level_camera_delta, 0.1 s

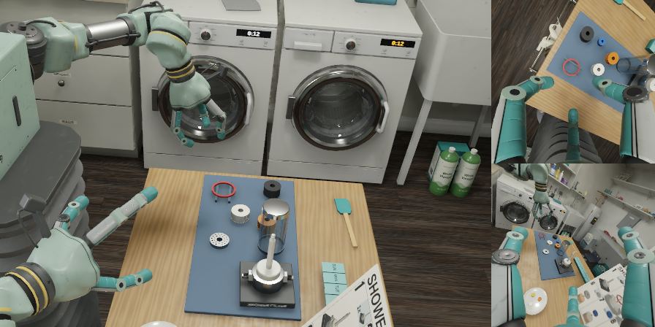R -133 556 592, 52 12 84, 85 -1 -53, 142, tips 0 -82 147, 71 41 147, -71 41 147. L -41 713 1085, 34 94 1, 82 -29 -48, 68, tips 0 42 147, 36 -21 147, -37 -21 147. Camera 899, 4 59 81, 100 -7 0

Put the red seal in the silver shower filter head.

R500500500500500500500 L503510500500501499499t500500500i500500500m500500500
